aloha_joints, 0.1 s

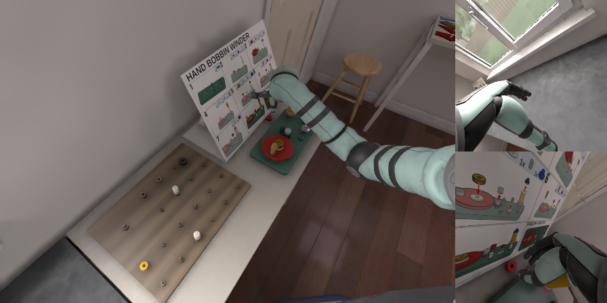R joints -4 36 54 91 36 -114 91, 175 -737 60, -4 2 -100, -28 -96 -1, 18, tips 12 24 104, 20 54 105, 5 55 105. L joints 68 -15 26 106 43 -162 56, 537 159 318, 0 0 -100, -100 0 0, 81, tips 13 10 103, 18 -89 104, 3 -90 105. Torso joints 267. Base. Camera 402 -136 612, -7 -60 -79, -100 8 3
[1.184, -0.267, 0.450, 1.857, 0.745, -2.826, 0.985, 1.00, 0.013, 0.010, 0.103, 0.018, -0.089, 0.104, 0.003, -0.090, 0.105, -0.071, 0.629, 0.936, 1.580, 0.634, -1.995, 1.580, 0.22, 0.012, 0.024, 0.104, 0.020, 0.054, 0.105, 0.005, 0.055, 0.105, 0.267, 0.000, 0.000, 0.000]

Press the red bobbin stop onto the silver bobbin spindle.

[1.184, -0.268, 0.451, 1.858, 0.745, -2.827, 0.985, 1.00, 0.013, 0.010, 0.103, 0.018, -0.089, 0.104, 0.003, -0.090, 0.105, -0.001, 0.639, 0.939, 1.498, 0.558, -2.037, 1.681, 0.23, 0.013, 0.024, 0.105, 0.020, 0.054, 0.105, 0.005, 0.054, 0.105, 0.267, 0.000, 0.000, 0.000]
